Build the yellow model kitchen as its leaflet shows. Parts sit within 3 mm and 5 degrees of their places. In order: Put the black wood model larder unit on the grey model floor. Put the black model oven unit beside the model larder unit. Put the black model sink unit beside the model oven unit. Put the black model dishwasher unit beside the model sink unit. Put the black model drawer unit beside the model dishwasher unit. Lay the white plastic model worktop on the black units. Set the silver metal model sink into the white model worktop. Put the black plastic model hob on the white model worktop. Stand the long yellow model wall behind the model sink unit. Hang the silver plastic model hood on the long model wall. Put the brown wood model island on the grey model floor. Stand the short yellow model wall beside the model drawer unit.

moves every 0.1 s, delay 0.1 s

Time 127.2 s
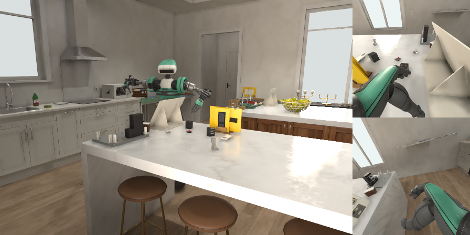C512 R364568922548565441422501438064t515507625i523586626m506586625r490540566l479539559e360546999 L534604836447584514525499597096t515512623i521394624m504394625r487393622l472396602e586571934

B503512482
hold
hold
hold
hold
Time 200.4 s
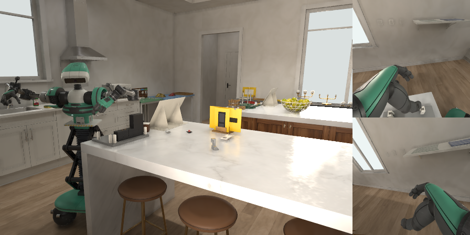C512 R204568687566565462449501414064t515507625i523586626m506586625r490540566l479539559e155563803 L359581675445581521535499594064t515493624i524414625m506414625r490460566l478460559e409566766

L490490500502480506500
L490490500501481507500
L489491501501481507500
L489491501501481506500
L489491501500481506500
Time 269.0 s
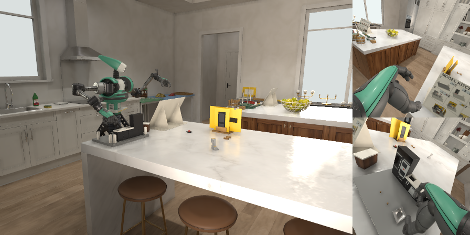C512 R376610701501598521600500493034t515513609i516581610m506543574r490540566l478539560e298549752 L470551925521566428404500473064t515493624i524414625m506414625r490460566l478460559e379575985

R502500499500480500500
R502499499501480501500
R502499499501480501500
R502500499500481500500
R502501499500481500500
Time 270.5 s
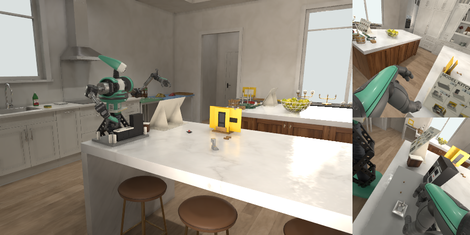C512 R377620699484597517573500568034t515513609i516581610m506543574r490540566l478539560e329551739 L470551925521566428404500473064t515493624i524414625m506414625r490460566l478460559e379575985

hold
hold
hold
hold
hold
R499513503
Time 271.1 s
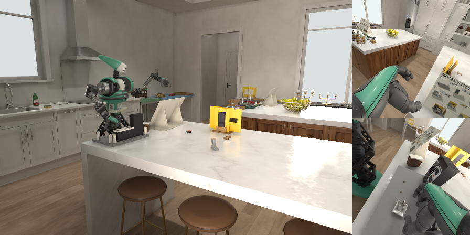C512 R377620699484597517574500568034t515513609i516581610m506543574r490540566l478539560e329551739 L470551925521566428404500473064t515493624i524414625m506414625r490460566l478460559e379575985

R497526505500500499500
R496530505
R496525503
R497520503
R497516503
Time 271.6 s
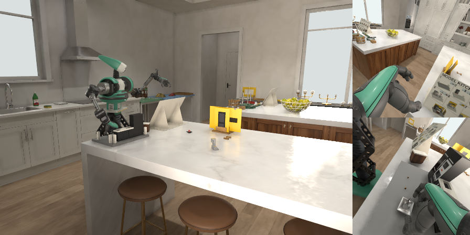C512 R375634701485597517574500568034t515513609i516581610m506543574r490540566l478539560e332552739 L470551925521566428404500473064t515493624i524414625m506414625r490460566l478460559e379575985

R498509502
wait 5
R501499500
hold
hold
hold
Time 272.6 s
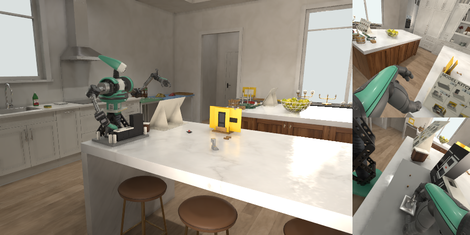C512 R375635702485597517574500568034t515513609i516581610m506543574r490540566l478539560e332552739 L470551925521566428404500473064t515493624i524414625m506414625r490460566l478460559e379575985

Rt501504497i501495497
hold
Rt501505498
Rt500505499i500496499
Rt500505500i500495500
Ri500495500
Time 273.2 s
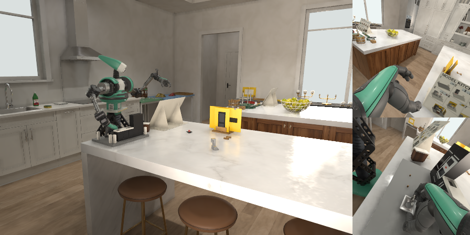C512 R375635702485597517574500568023t516520607i516573608m506543574r490540566l478539560e332552739 L470551925521566428404500473064t515493624i524414625m506414625r490460566l478460559e379575985

Rt500499500i500499500
Rt500501499i500498499m500500499r500500499l501501498
Rt500502499i500497499m500500497r500500497
Rt500504499i500496499l501500497
Rt501504499i501496499m500500497r500500497l501500497
Rm500500497r500500497
Rm500500497r500500497l500500498
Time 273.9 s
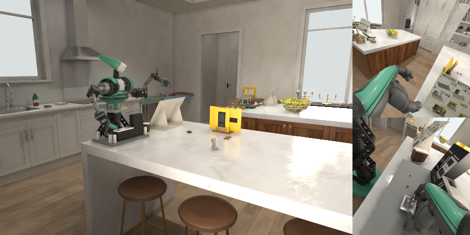C512 R375635702485597517574500568023t517521606i517572607m506544570r490540562l479539556e332552739 L470551925521566428404500473064t515493624i524414625m506414625r490460566l478460559e379575985

Rt500504499m500500497r500500497l500500498
hold
R500494501m500500497r500501498l500501498 L497499493
R500484501500501500500 L492497482500501500500
R500473500500502500500 L486495468500502500500
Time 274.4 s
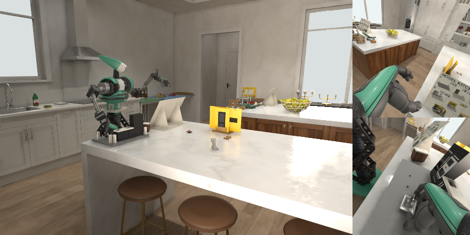C512 R375633702485597517574500568023t517521607i517572607m506544566r490540559l479540553e330551739 L469551923521566428404500473064t515493624i524414625m506414625r490460566l478460559e379575986

R500465499500503500500m500501499r500501499l500501499 L481493459500503500500
R501460499500505500500 L479492452500504500500
R501457500501507500500 L478492450500504500500
R503457499501510500500 L478492450500504500500e519476499
R505459498500512501500 L478493450500504500500e531493488
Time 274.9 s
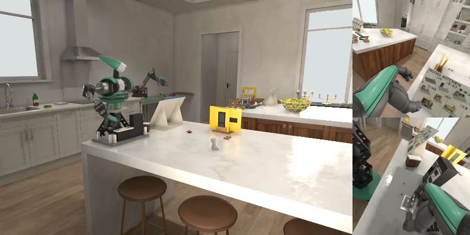C512 R376614701486597518579500561023t517521607i517572607m506545564r490541558l478541552e319549741 L459548901516566427402500478064t515493624i524414625m506414625r490460566l478460559e385563987

R507466496500514501500e488501504 L478493449499504500500
R508475495500515500500 L478493448499504500500
R508486495500515500500 L478496448500504500500
R509493495500515501500 L478498449500504500500
R509497494500515501500 L477502449500504500500
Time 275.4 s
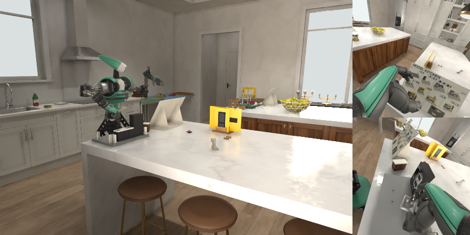C512 R380601699490597520592502539023t517521607i517572607m506545564r490541558l478541552e314549743 L448545875512566426401500484064t515493624i524414625m506414625r490460566l478460559e407566972

R509499494500516500500 L477505450500504500500
R509499494500516500500 L478509450500504500500
R509499495500515500500 L478512451500504500500
R509499494500515501500 L479516452500503500500
R509500494500516501500 L479520453500503500500
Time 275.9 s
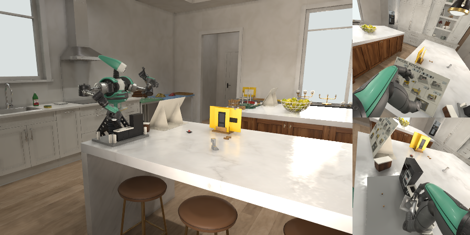C512 R385601697494597522599503513023t517521607i517572607m506545564r490541558l478541552e312549744 L437549850507566426400500491064t515493624i524414625m506414625r490460566l478460559e422567950

R509500494500516501500 L480524455500503500500
R509499495499515500500 L480527456500503500500e509508465
R509499495499515500500 L481530458500503500500e505509467
R509499495500515500500 L482532460500503500500e502511468
R509499495500516501500 L482533461500503500500e499513469
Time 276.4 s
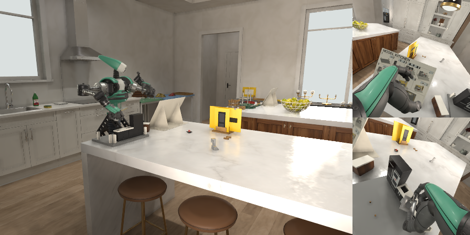C512 R390601694499597523599504485023t517521607i517572607m506545564r490541558l478541552e310548745 L427563827503567426400500496064t515493624i524414625m506414625r490460566l478460559e426571931

R509499494500516501500 L482535461500503500500e498513469
R509499495500515501500 L482534460500503500500e496513469
R509499495500515500500 L482534461500503500500e494513469
R509498495500515500500 L482534461500503500500e493512469
R509500494500516501500 L483535461500502500500e491513469
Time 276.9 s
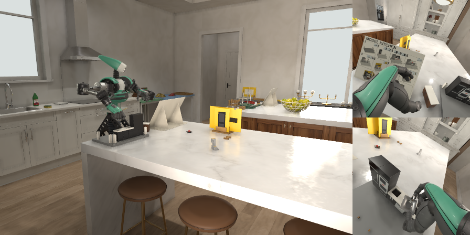C512 R395600691505597522590506457023t517521607i517572607m506545564r490541558l478541552e309545746 L417582805499567426400501502064t515493624i524414625m506414625r490460566l478460559e424578915

R510501495500515501500 L483534461500503500500e489512469
R512504497500513500500 L483533461e488511470
R511510500500510500500 L484533463500503500500e487510472
R510517504500506500500 L485529467e487509475
R508520507 L488524473500502500500e489507479
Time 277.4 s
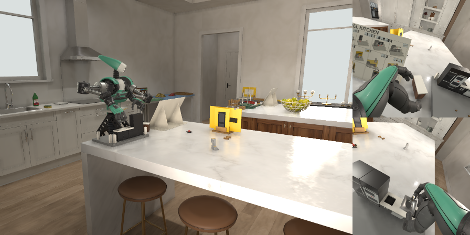C512 R400603689508597522579507440023t517521607i517572607m506545564r490541558l478541552e311544745 L409597787496567426400501506064t515493624i524414625m506414625r490460566l478460559e418583899

R507519508 L490519479e491505484
R504513506 L494513486500501501500
R503505503
hold
R500500501
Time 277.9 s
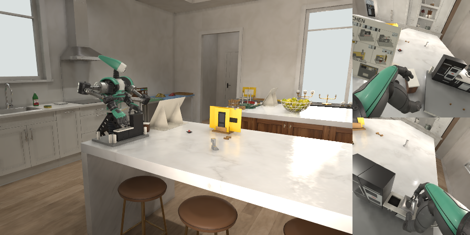C512 R403610692508597521579507439023t517521607i517572607m506545564r490541558l478541552e312544744 L405604779494567426400500508064t515493624i524414625m506414625r490460566l478460559e415585894

hold
hold
R500499500500500501500 L500500500
R499499500 L501500500
hold
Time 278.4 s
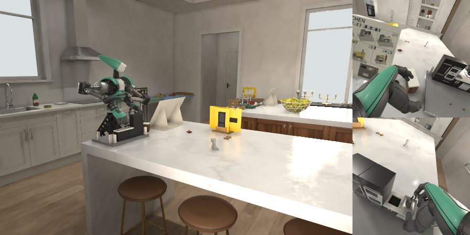C512 R402610692508597521579507439023t517521607i517572607m506545564r490541558l478541552e312544744 L406604779494567426400500508064t515493624i524414625m506414625r490460566l478460559e415585894

R499500500
hold
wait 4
R505502506499500499500
R509505511498500498500
R512507515497501497500
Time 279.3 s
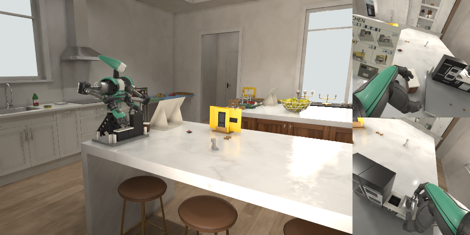C512 R403611693508598521579506439023t517521607i517572607m506545564r490541558l478541552e312544744 L406604779494567426400500508064t515493624i524414625m506414625r490460566l478460559e415585894

R512506515498501497500
R511505514498500498500
R508504511499500498500
R505502506
hold
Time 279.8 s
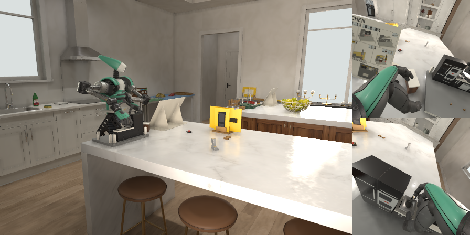C512 R409614700513598517579501438023t517521607i517572607m506545564r490541558l478541552e312543745 L406604779494567426400500508064t515493624i524414625m506414625r490460566l478460559e415585894

hold
R500500501
hold
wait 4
R500499499500499500500
hold
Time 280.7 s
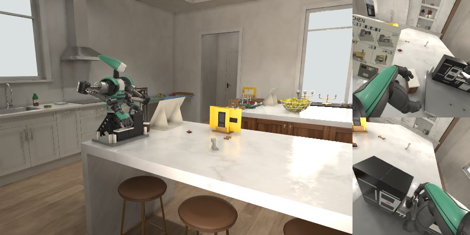C512 R409614700513598517579501438023t517521607i517572607m506545564r490541558l478541552e312543745 L406604779494567426400500508064t515493624i524414625m506414625r490460566l478460559e415585894

R500501500
R500502500
R500504500
R500505500
R500505500
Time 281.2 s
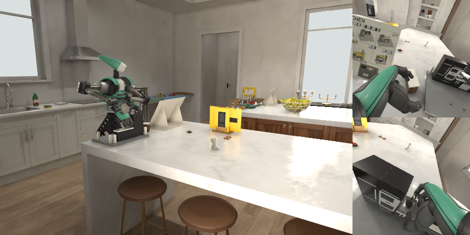C512 R409616700513598518579501439023t517521607i517572607m506545564r490541558l478541552e312543744 L406604779494567426400500508064t515493624i524414625m506414625r490460566l478460559e415585894

R500504500
hold
hold
hold
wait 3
R500499500t500502500i500498500
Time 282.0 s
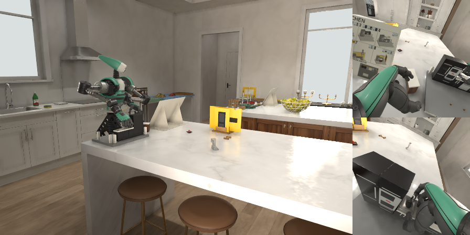C512 R409617700513598518579501439023t517521607i517572607m506545564r490541558l478541552e313543744 L406604779494567426400500508064t515493624i524414625m506414625r490460566l478460559e415585894

R500498500t499500500i500499500
R500496500t500499500i500501500
R500496501t500498500i500502500
R500496501t500497500i500503500
R500497500t499493503i499507503m500499504r500500502l500499502
